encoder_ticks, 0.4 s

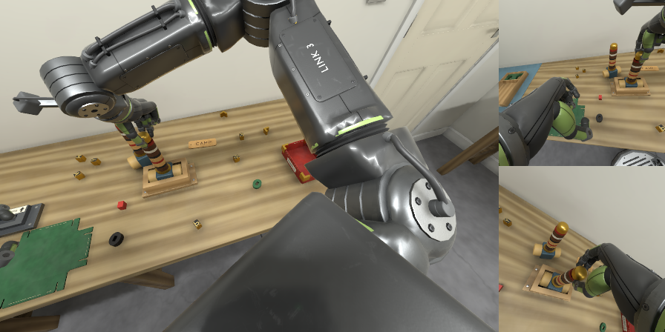R joints 117 18 -112 100 79 -86 112, 513 -74 205, -1 1 -100, 84 -54 -1, 24, tips 15 27 124, 24 67 125, 6 64 125, -10 42 56, -22 42 51. L joints 92 72 -77 136 75 -66 75, 402 175 236, 0 -39 -92, -100 1 -1, 29, tips 16 -16 107, 16 -77 108, 6 -44 74, -10 -40 66, -21 -39 59. Torso joints 387. Base. Head -41 53. Camera 76 -47 547, 45 -40 -80, -66 -75 0
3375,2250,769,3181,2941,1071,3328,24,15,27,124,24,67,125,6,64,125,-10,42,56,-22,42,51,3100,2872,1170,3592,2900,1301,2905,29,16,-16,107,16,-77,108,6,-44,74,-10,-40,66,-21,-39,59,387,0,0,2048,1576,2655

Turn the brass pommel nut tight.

3358,2132,748,3009,3088,913,3568,9,18,40,121,23,61,124,6,59,123,-11,43,56,-21,42,51,3100,2870,1169,3593,2897,1300,2908,30,15,-16,107,16,-78,108,6,-44,74,-10,-40,66,-21,-39,60,388,0,0,2048,1576,2655
